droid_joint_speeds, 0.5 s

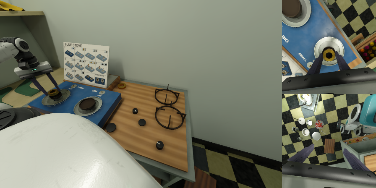R joints 114 103 -84 141 -69 113 -139, 220 -381 211, 0 0 -100, 0 100 0, 128. L joints 82 115 -80 67 92 -94 35, 125 766 147, 0 0 -100, -99 12 0, 52. Torso joints 361. Base. Head 40 41. Camera 134 54 518, 57 48 -66, 64 -76 0

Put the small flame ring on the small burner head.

[0.00, 0.00, 0.00, 0.00, 0.00, 0.00, 0.00, 0.00, 0.02, 0.01, -0.10, 0.02, 0.02, 0.08, 0.01, 0.67, 0.000, 0.000, 0.000, 0.000, 0.00, 0.00]
